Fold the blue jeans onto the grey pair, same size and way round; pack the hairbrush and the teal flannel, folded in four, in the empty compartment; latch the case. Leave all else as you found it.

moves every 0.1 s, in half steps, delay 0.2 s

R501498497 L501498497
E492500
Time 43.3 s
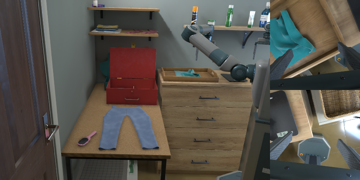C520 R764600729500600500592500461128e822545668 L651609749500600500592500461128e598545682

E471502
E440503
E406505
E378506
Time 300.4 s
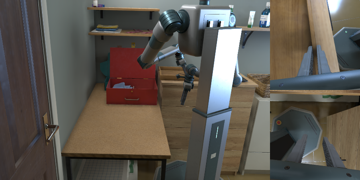C520 R592672663486599508516494599044e683624669 L614641731542591499497500400011e520596679

L500498496500500500495
L499498497500500500495
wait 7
L500498496
L499498494
hold
hold
hold
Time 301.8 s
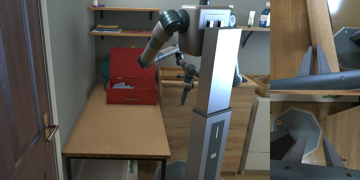C520 R592672663486599508516494599044e683624669 L614641731542591499497500400011e520596679

L502498492
L506498490500498500500
L510498487
L512498484
L516498482
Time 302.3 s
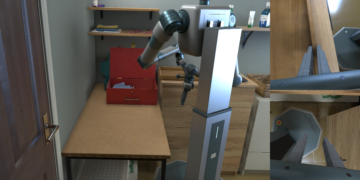C520 R592672663486599508516494599044e683624669 L614641730542591499498500400011e520596679

L519498481
L520498479500500500500
L520498479
L520498479
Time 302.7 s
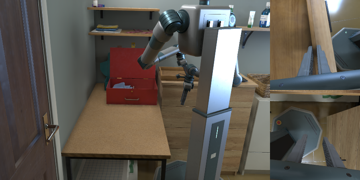C520 R592672663486599508516494599044e683624669 L616641728542591500499500400011e521597678

L520498479
L518498483501502498500
L514498485
hold
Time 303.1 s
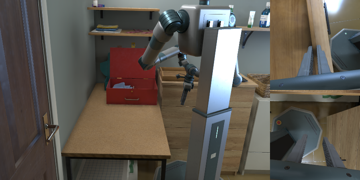C520 R592672663486599508516494599044e683624669 L618641725542591500500500400011e523598678

L506498494
hold
hold
hold
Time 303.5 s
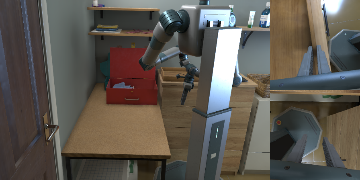C520 R592672663486599508516494599044e683624669 L620641724542591500500500400011e523598678

L502498497500502500506
L502498497
L502498497500502500510
L502498497500500500509
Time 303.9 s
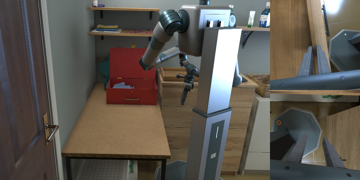C520 R592672663486599508516494599044e683624669 L620641724542591500500500400011e524598678

L499498497500500500500
hold
L497498498500500500513
hold
hold
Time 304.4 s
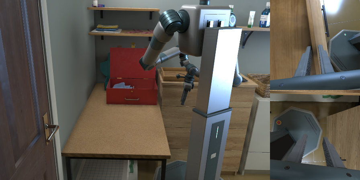C520 R592672663486599508516494599044e683624669 L620641724542591500500500400020e524598678

hold
L497488498500500500505
L490470496
L485452498
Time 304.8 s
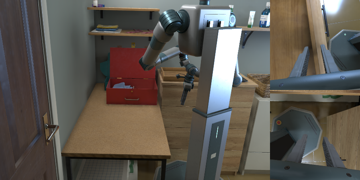C520 R592672663486599508516494599044e683624669 L620641724542591500500500400038e523598678

L483444497
L487452499
L492470498
L497486498500500500503
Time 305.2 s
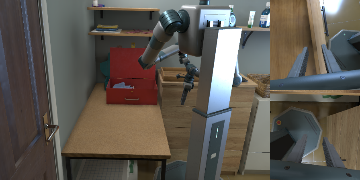C520 R592672663486599508516494599044e683624669 L618634724542591500500500400038e521595680

hold
hold
hold
hold
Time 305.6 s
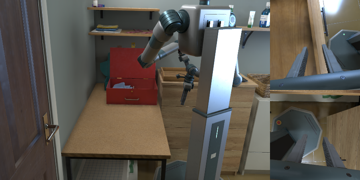C520 R592672663486599508516494599044e683624669 L617632724542591500500500400041e521595680

hold
L490496496503498499500
L477492495503494499500
L450484493506488501500
L425478492509480501503
L402474491511474502500
L387472489513470501500e414506438
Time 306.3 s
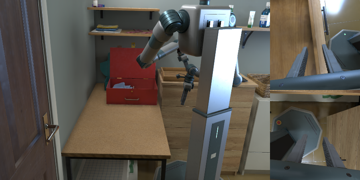C520 R592672663486599508516494599044e683624669 L612630724542591504504502400041e515595677

L380468492513468501500e413504432
L379468494513466501503
L380468497512466503500
L382468498512466503500
